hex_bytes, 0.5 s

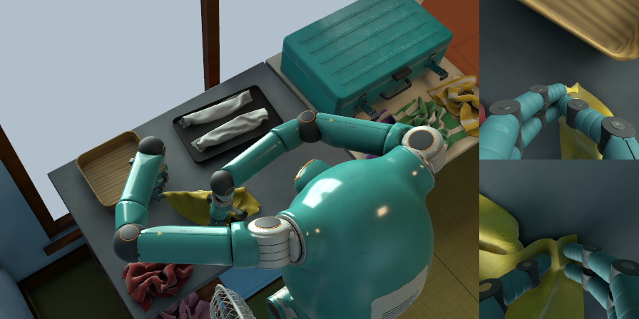R -20 1668 796, -2 100 -3, -42 -4 -90, 12, tips 0 -17 146, 12 12 147, -12 12 147. L -212 1591 858, -2 100 -3, 48 3 88, 0, tips 0 5 146, 12 -1 146, -12 -3 148. Base. Camera 2466, 2 85 52, 100 -2 0

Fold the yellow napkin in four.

80280080B800800800FFF80085C80280079980380079A803800800800800800800FFF800800800800800800800800800800800800
